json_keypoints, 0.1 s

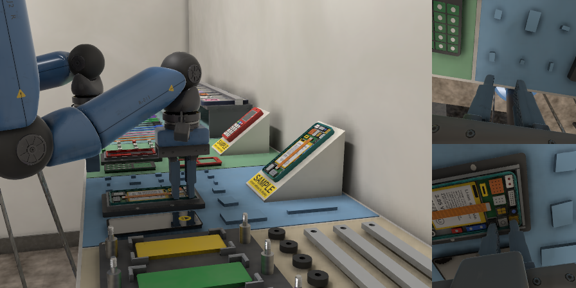R 356 -33 27, 0 0 -100, 100 3 0, 18. L 186 162 39, 0 0 -100, 1 -100 0, 30. Base. Camera 224 -891 314, 22 95 -22, 97 -23 0
{"right": {"points": [356.0, -33.1, 146.9, 336.9, -33.9, 27.0, 374.6, -32.7, 26.9]}, "left": {"points": [186.3, 162.6, 159.0, 186.7, 137.1, 39.1, 186.2, 187.1, 38.9]}, "base": [0.0, 0.0, 0.000]}

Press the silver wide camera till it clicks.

{"right": {"points": [356.1, -32.1, 148.2, 332.6, -33.0, 28.2, 379.3, -31.5, 28.2]}, "left": {"points": [186.2, 162.6, 159.2, 186.6, 137.1, 39.3, 186.0, 187.1, 39.1]}, "base": [0.1, 0.2, 0.000]}
